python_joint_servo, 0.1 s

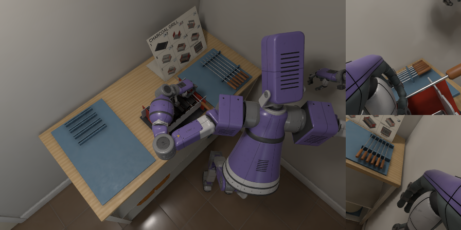R joints 113 104 -57 138 112 -72 2, 321 -287 252, 0 0 -100, 82 57 0, 28, tips 15 25 124, 23 69 125, 6 68 125, -10 40 66. L joints 124 131 -103 128 138 -56 -62, 269 339 146, 19 -38 -91, -69 60 -40, 0, tips 18 -38 106, 20 -52 108, 7 -45 63, -10 -42 56. Torso joints 424. Base. Camera -434 389 1222, 46 4 -89, 11 -99 1
right.servo_j([1.973, 1.822, -1.001, 2.402, 1.949, -1.251, 0.039])
right.gripper.move(0.028)
right.move_thumb(0.015, 0.025, 0.124)
right.move_index(0.023, 0.069, 0.125)
right.move_middle(0.006, 0.068, 0.125)
right.move_ring(-0.010, 0.040, 0.066)
left.servo_j([2.164, 2.291, -1.793, 2.237, 2.410, -0.975, -1.080])
left.gripper.move(0.000)
left.move_thumb(0.018, -0.038, 0.106)
left.move_index(0.020, -0.052, 0.108)
left.move_middle(0.007, -0.045, 0.063)
left.move_ring(-0.010, -0.042, 0.056)
torso.move(0.424)
base.move(0.000, 0.000, 0.000)

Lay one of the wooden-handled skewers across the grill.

right.servo_j([1.973, 1.823, -1.002, 2.402, 1.949, -1.251, 0.038])
left.servo_j([2.154, 2.300, -1.792, 2.250, 2.389, -0.952, -1.072])
left.move_thumb(0.018, -0.048, 0.101)
left.move_index(0.021, -0.042, 0.101)
left.move_ring(-0.010, -0.043, 0.056)
